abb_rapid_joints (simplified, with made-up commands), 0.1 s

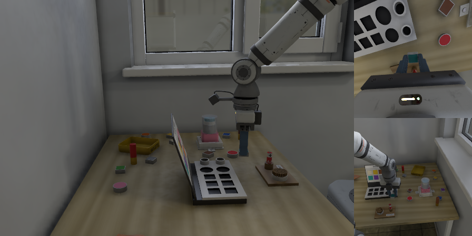R joints 19 5 131 -1 44 -14, 401 -118 66, 0 -1 -100, -7 -100 1, 27. Torso joints 324. Base. Camera 507 720 377, 10 -96 -25, -100 -10 -2
MoveAbsJ [18.9,5.5,130.5,-0.8,43.9,-14.3], v10, fine, tool0;
g_MoveTo 27.2;
Set_torso [324.2];
Set_base [0.0,0.0,0.0];

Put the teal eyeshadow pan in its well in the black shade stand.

MoveAbsJ [10.2,5.4,129.7,0.2,45.0,-10.3], v400, fine, tool0;
g_MoveTo 23.3;
